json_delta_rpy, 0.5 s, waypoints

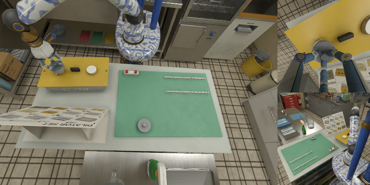R 396 -422 146, 0 0 -100, 77 64 0, 16, tips 0 -16 146, 15 9 146, -14 8 146. Base. Camera 811 1 732, -42 7 -91, -2 100 8

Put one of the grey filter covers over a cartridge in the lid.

{"arm": {"position": {"x": -5.1, "y": -11.8, "z": -19.0}, "rotation": {"roll": -0.4, "pitch": -0.1, "yaw": 0.0}, "grip": 0.01, "thumb": {"thumb_x": 0.0, "thumb_y": 10.2, "thumb_z": -4.1}, "index": {"index_x": -14.0, "index_y": -8.0, "index_z": -7.0}, "middle": {"middle_x": 12.2, "middle_y": -6.9, "middle_z": -6.1}}, "base": {"forward": 0.1, "left": 0.1, "turn_left": 0.0}}
